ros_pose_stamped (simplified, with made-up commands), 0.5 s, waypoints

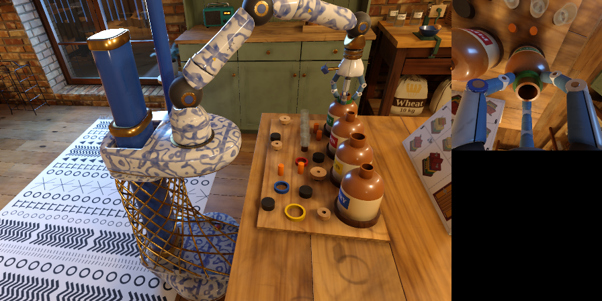R 609 193 163, 0 1 -100, 24 97 1, 50, tips 0 -31 146, 29 17 146, -30 17 146. Base. Camera 399 -843 657, -19 79 -58, 98 19 -8
pose: {position: {x: 0.6092, y: 0.1933, z: 0.1628}, orientation: {x: -0.123, y: -0.992, z: -0.004, w: 0.001}}
gripper: {position: 0.0503}
thumb: {thumb_x: 0.0000, thumb_y: -0.0308, thumb_z: 0.1465}
index: {index_x: 0.0294, index_y: 0.0174, index_z: 0.1465}
middle: {middle_x: -0.0298, middle_y: 0.0174, middle_z: 0.1465}
base: {forward: 0.0000, left: 0.0000, turn_left: 0.000}

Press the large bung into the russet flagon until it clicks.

pose: {position: {x: 0.6064, y: 0.1933, z: 0.2058}, orientation: {x: -0.105, y: -0.994, z: -0.004, w: 0.000}}
gripper: {position: 0.0566}
thumb: {thumb_x: 0.0000, thumb_y: -0.0360, thumb_z: 0.1465}
index: {index_x: 0.0309, index_y: 0.0190, index_z: 0.1465}
middle: {middle_x: -0.0323, middle_y: 0.0189, middle_z: 0.1465}
base: {forward: 0.0002, left: 0.0000, turn_left: 0.000}
